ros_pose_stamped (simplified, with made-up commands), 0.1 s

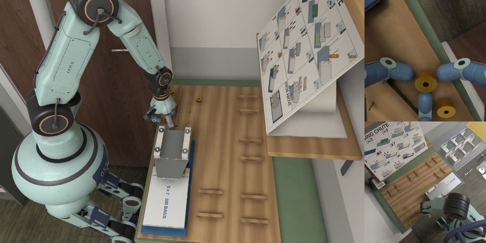R 277 195 10, 0 0 -100, -50 87 0, 33, tips 0 -24 132, 21 12 132, -22 12 132. Base. Camera 482 -574 932, -12 64 -76, 99 11 -6
pose: {position: {x: 0.2768, y: 0.1955, z: 0.0097}, orientation: {x: -0.259, y: 0.966, z: -0.001, w: 0.001}}
gripper: {position: 0.0331}
thumb: {thumb_x: 0.0000, thumb_y: -0.0245, thumb_z: 0.1324}
index: {index_x: 0.0210, index_y: 0.0122, index_z: 0.1324}
middle: {middle_x: -0.0215, middle_y: 0.0123, middle_z: 0.1324}
base: {forward: 0.0000, left: 0.0000, turn_left: 0.000}

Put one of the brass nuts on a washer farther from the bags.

pose: {position: {x: 0.2765, y: 0.1953, z: 0.0096}, orientation: {x: -0.259, y: 0.966, z: -0.001, w: 0.002}}
gripper: {position: 0.0313}
thumb: {thumb_x: 0.0000, thumb_y: -0.0216, thumb_z: 0.1324}
index: {index_x: 0.0190, index_y: 0.0113, index_z: 0.1324}
middle: {middle_x: -0.0196, middle_y: 0.0113, middle_z: 0.1324}
base: {forward: 0.0000, left: -0.0001, turn_left: 0.000}
